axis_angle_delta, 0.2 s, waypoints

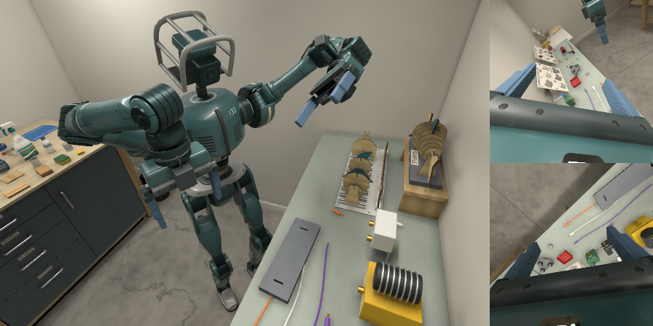R 497 -264 463, 0 0 -100, 0 100 0, 110. L 537 38 577, 30 -91 -29, -74 -3 -67, 110. Base. Camera 879 -341 811, -71 40 -58, 55 82 -12

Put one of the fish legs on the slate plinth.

right position: 0.0 0.0 -0.1
left position: 5.1 5.0 3.9; rotation: -0.74 0.52 0.42 50.0
base: 0.0 0.0 0.0
